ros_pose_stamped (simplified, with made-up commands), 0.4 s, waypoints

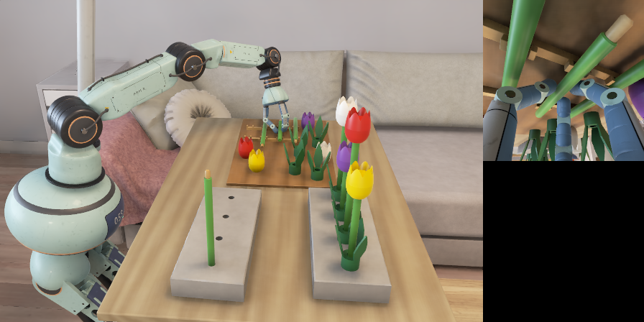R 541 388 34, 22 -34 -91, 97 -1 24, 17, tips 0 -18 147, 13 9 147, -14 8 147. Base. Camera 533 -1145 665, -8 89 -45, 100 8 -1
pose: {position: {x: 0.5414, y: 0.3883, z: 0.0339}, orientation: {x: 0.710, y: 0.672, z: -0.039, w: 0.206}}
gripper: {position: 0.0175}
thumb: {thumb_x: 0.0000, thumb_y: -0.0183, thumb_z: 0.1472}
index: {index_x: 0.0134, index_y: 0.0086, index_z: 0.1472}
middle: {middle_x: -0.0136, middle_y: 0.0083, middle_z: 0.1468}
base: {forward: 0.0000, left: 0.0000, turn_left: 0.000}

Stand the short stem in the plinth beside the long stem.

pose: {position: {x: 0.5407, y: 0.3862, z: 0.0777}, orientation: {x: 0.710, y: 0.672, z: -0.039, w: 0.206}}
gripper: {position: 0.0012}
thumb: {thumb_x: 0.0000, thumb_y: -0.0141, thumb_z: 0.1454}
index: {index_x: 0.0105, index_y: 0.0051, index_z: 0.1447}
middle: {middle_x: -0.0115, middle_y: 0.0059, middle_z: 0.1449}
base: {forward: -0.0001, left: 0.0001, turn_left: 0.000}
